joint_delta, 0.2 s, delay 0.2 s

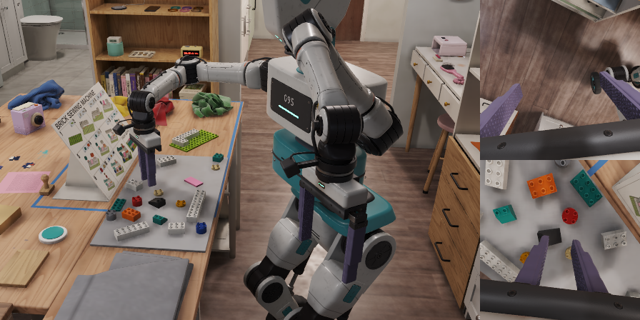R joints 83 55 -86 100 85 -89 38, 469 -286 95, 0 -1 -100, 13 -99 1, 37. L joints 143 -10 117 102 39 72 110, 354 471 288, 0 0 -100, 0 -100 0, 128. Torso joints 300. Base. Camera 838 1064 861, -41 -79 -45, -89 45 1

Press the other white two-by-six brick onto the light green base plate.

R505315487333495513558500 L500501500499500501500500
